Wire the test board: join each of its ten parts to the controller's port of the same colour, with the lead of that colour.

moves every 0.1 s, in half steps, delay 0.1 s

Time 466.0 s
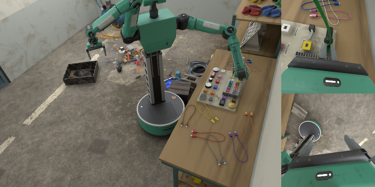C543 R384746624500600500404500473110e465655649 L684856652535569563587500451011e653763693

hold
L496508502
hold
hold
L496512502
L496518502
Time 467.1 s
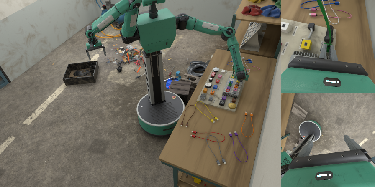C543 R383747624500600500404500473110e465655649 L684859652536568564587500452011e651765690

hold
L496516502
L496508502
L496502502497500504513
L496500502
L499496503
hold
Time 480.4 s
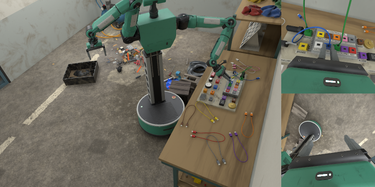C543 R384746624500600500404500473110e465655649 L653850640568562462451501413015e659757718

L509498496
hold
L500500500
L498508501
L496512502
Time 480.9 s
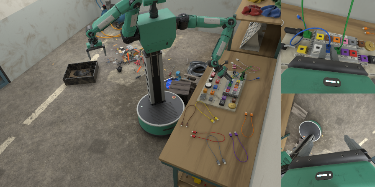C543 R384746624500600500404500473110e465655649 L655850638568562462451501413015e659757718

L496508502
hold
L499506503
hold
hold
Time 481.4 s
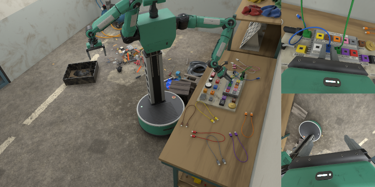C543 R383746624500600500404500473110e465655649 L655852638569562462451500413015e659757717

L499510503
L499516503
L499520503
L499524503
hold
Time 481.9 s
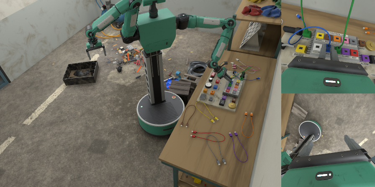C543 R383746624500600500404500473110e465655649 L655852638570560461451500413015e659758716

hold
hold
hold
L499506503
L499498503502500504510
L499496503502500504509
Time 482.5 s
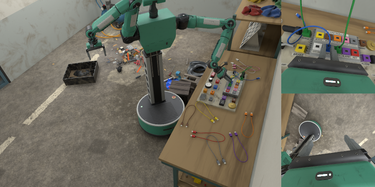C543 R383747624500600500404500473110e465655649 L655853638569561462451500413015e659759716

hold
hold
hold
L496496502
L495494503
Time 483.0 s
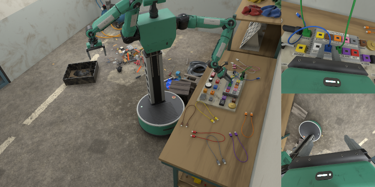C543 R383746624500600500404500473110e465655649 L655853638569562462451500413024e659758717

L486486507
L476474514
L468448517e503482516
L469422519501502502500e506468535
L477396522510512515500
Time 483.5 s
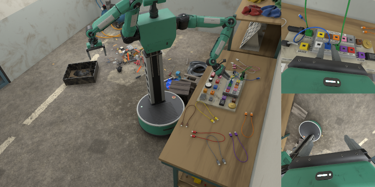C543 R384746624500600500404500473110e465655649 L650845641568562462451500413024e659756719

L492384526520524528500
L510398526527536534500
L530424526528544535503
L554458521528548531500
L574484516527552525500
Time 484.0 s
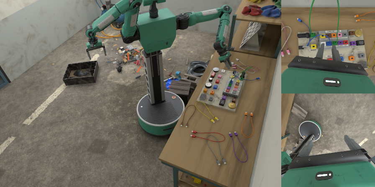C543 R383746624500600500404500473110e465655649 L653821647538585463429501430027e657744749

L587500516527556520500
L593504518530558517500
L594506520533560513500
L594504520534560510500
L593504518537560507500
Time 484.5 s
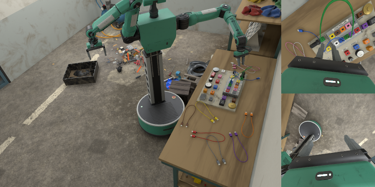C543 R384746624500600500404500473110e465655649 L678822651507597478403501474027e656743753

L595504517537560502503
L595504514537562498500
Re500502500 L595506517537560494500e511498406
L595506517536560487500
L596504516536560483500
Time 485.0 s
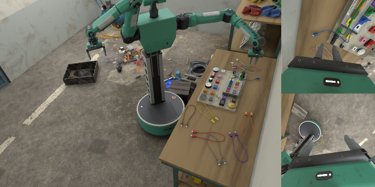C543 R384746624500600500404500473110e465655649 L704824655502600509404499528030e660744732

L585524515538558477500
L574546511540554472500
L552576506540546468500
L529602501538538464500e486538420
L512608501534530464500
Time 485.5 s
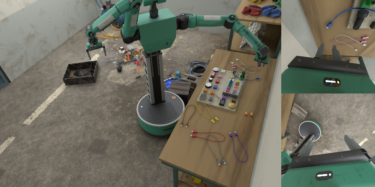C543 R384746624500600500404500473110e465655649 L723836657531588535427499568030e659748712

L502598499529522468500
L496580500521516474500
L493558499515512480500
L495532503507506488500
L496512502
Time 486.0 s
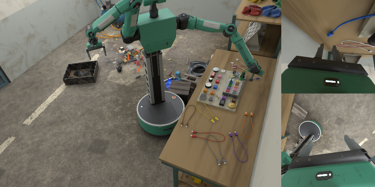C543 R384746624500600500404500473110e465654649 L724858657556570544439499579030e655760696

hold
L496496502500502500500
hold
hold
hold
L497512499
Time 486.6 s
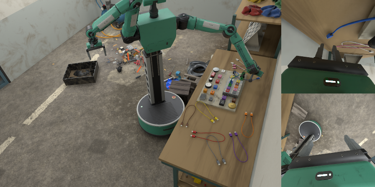C543 R384746624500600500404500473110e465654649 L724859657557569544440499580030e654762695

L496528500
L493536499
L496532500
L496524500
L496518502
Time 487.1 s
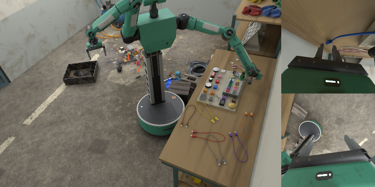C543 R384746624500600500404500473110e465655649 L723866657557569544440499580030e652767692

hold
hold
hold
L498496501500500500485
hold
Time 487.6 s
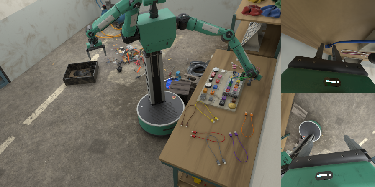C543 R384746624500600500404500473110e465654649 L723869657557569544440499580030e650769691

hold
hold
L497500504
L497504504
L496508502
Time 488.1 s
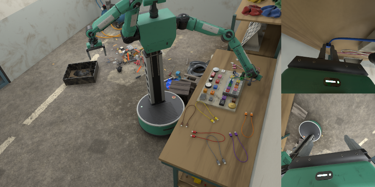C543 R384746624500600500404500473110e465654649 L723869657557569544440499580016e650770691

L496508502
L498506501
hold
L498504501500500500500
L498502501500500500492
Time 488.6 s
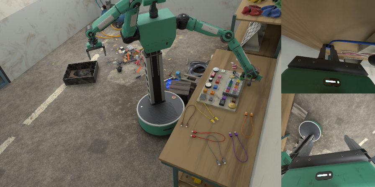C543 R383746624500600500404500473110e465654649 L723870657557569544440499580016e650771690

L498502501500500500492
L498502501498500501492
hold
hold
hold
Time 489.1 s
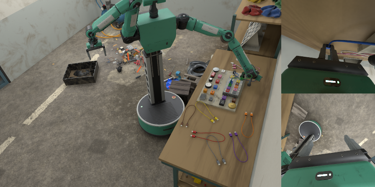C543 R383746624500600500404500473110e465655649 L723870657557569544439499580015e650771690

hold
L498482501497498504500e506484504
L498458501493496508500e519458516
L499422503487492515500e531438541
L498398505483488519500e533432560
L498378505480486523500e530432568
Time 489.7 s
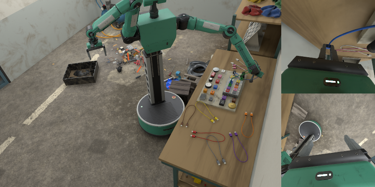C543 R384746624500600500404500473110e465655649 L723859657550576542436500577015e654763695

L497368504478484524500e523434567
L489364501474480525500
L472370498473474526500
L437398493472462525500
L400426486470448521500
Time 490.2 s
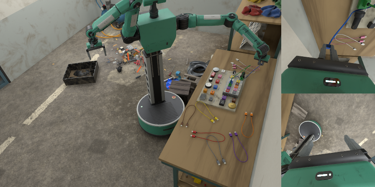C543 R384746624500600500404500473110e465655649 L719827656524592529423500563015e660746715

L376460482472440516500
L364482479475436512500
L358496477476436509500
L357498475474436506500
L356498476473436504500
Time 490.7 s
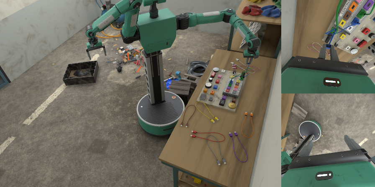C543 R384746624500600500404500473110e465655649 L687819651503599512401501513015e660744731

L355498474471436500500
L355498474472436498500
L354500472475436494500
Re501502497 L356500471476436492500e502496481
L359502470476436487500
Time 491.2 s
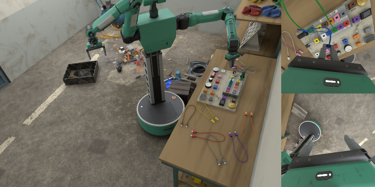C543 R384746624500600500404500473110e465655649 L649819644507599489410502456015e659744741

L369508472474440483500
L378526476474444479500
L406560480472452469500
L438592485470462461500e489552361
L468602493470476461500e479564382
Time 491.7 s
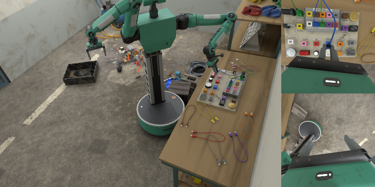C543 R383746624500600500404500473110e465655649 L620829638537590476442502419015e660748719

L489596496474486464500e475570410
L498578501480492472500e474564437
L501556502485494478500e478550453
L501530502492496488500
hold
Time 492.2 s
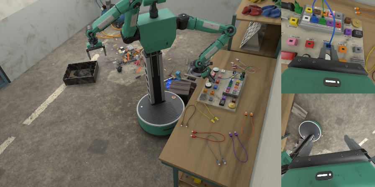C543 R384746624500600500404500473110e465655649 L617850637562571466451500413015e654764697

hold
L499498503
hold
hold
hold
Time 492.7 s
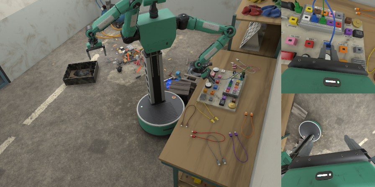C543 R383746624500600500404500473110e465655649 L617850637562570466451500413015e653765696

L499500503499500498500
hold
hold
hold
L501512502
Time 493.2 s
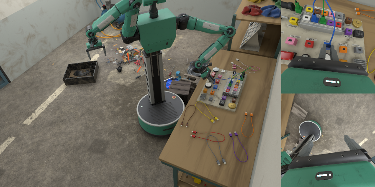C543 R383746624500600500404500473110e465655649 L618851637563570465451500413015e653765696

L504526500
L510522497
L514508493
L516500492
L511496495
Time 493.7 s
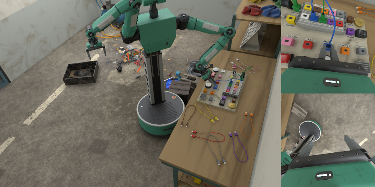C543 R383746624500600500404500473110e465655649 L620855636563570465451500413015e653767696

L504498498
L500500500
L498508501
L498514501
hold
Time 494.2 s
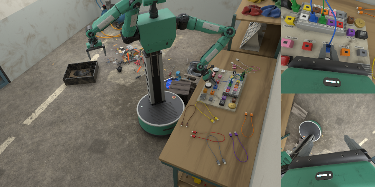C543 R383746624500600500404500473110e465655649 L621856635563570465451500413015e653767696

L499504503
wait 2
L499510503
L499516503
L499518503e497506493
L499518503e497502490
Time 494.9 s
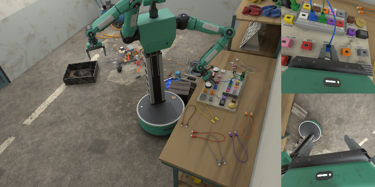C543 R383746624500600500404500473110e465655649 L621857635563569465452500413015e653768696

L499516503
hold
hold
L499506503
L499500503504502505510
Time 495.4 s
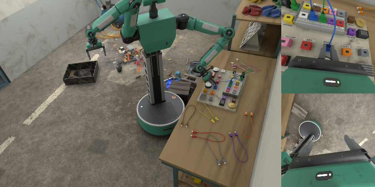C543 R383747624500600500404500473110e465655649 L621858635564568465452500412015e652768694

L499498503502502504509
L499498503501500502500
hold
hold
L496496502
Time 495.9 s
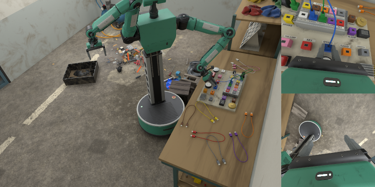C543 R383746624500600500404500473110e465655649 L621858635563570466451500413024e653767695

L495494503
L490486507
L483476510
L476456514
L472434516501500502500e507476505
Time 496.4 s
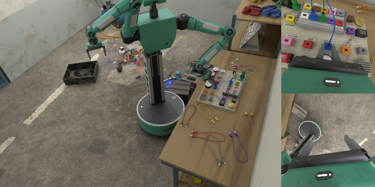C543 R384746624500600500404500473110e465655649 L619854637562570466451500413024e653767695

L476410516506500513500e516452524
L485396510514500524500e526430545
L494392505523500538500
L495396504529500551500
L497396504531498556500
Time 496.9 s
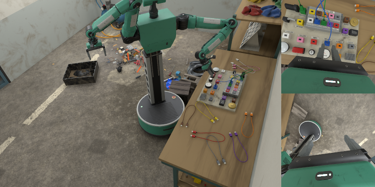C543 R383746624500600500404500473110e465655649 L615830639546585475451501413024e658754705

L496402502528498553500
L495436498516500534500
L497476499
L498496501503500501500
hold
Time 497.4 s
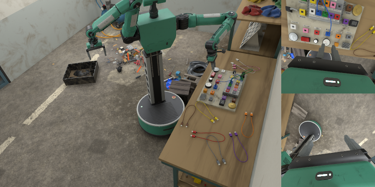C543 R384746624500600500404500473110e465655649 L614814639517598491452500413024e660744717

L498498501500500500500
B500499501
B500495510
B501488527
B503480545
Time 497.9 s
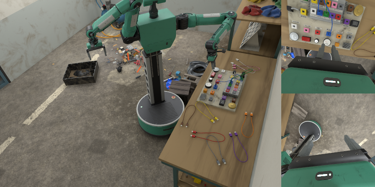C543 R385746621500600500404500471110e465655649 L615814641517598491453500412024e659744719

B504474557
B504472561
B504473558
B503478548
B502486532
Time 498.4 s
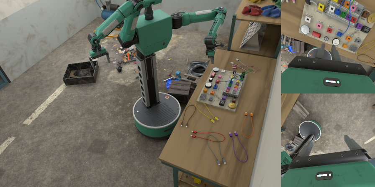C543 R395747594500600500412500452110e469655638 L617813660519598495472501404024e646744745

B501494514
hold
hold
hold
hold
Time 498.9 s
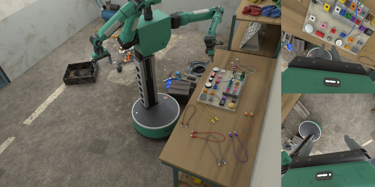C543 R399746590500600500414500448110e471655636 L618814665519598496476501403024e641744752

hold
hold
hold
hold
L538520537505520515500
L577542574510538531503
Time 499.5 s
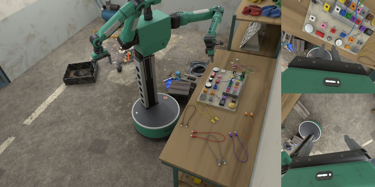C543 R398746590500600500414500449110e471655636 L617814664519598496476501403024e641744752

L598552595513544536500
L598552595516544532500
L596552589518542529500
L597552587522542527500
L597550587524544526500
